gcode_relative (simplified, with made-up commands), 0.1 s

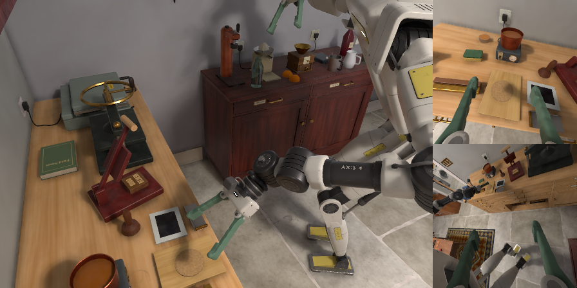R 405 -87 454, 21 65 -73, 68 -63 -37, 124. L 580 640 115, 65 47 -59, 58 -81 0, 124. Camera 455 1117 770, 14 -79 -59, -99 -17 -1

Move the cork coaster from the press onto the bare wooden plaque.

T2 G91 G1 X-2.2 Y-1.3 Z4.5
